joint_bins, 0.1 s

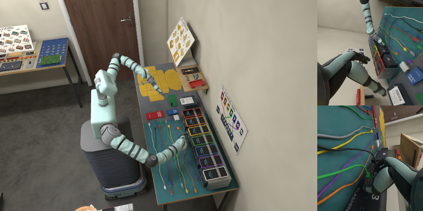R joints 57 47 -65 71 115 -34 -80, 603 -161 37, 53 4 -85, 0 100 5, 6, tips 13 26 90, 15 50 92, 5 39 52. L joints 66 94 -63 127 95 -27 -27, 471 219 275, 59 -4 -81, -18 97 -17, 81, tips 13 10 103, 18 -89 104, 3 -90 105. Torso joints 279. Base. Camera 242 -1133 1635, 10 66 -75, 98 -19 -3

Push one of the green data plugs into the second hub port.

128 127 128 126 129 127 127 0 128 128 128 128 128 128 128 128 128 128 128 128 128 128 128 128 255 128 128 128 128 128 128 128 128 128 128 128 128 128
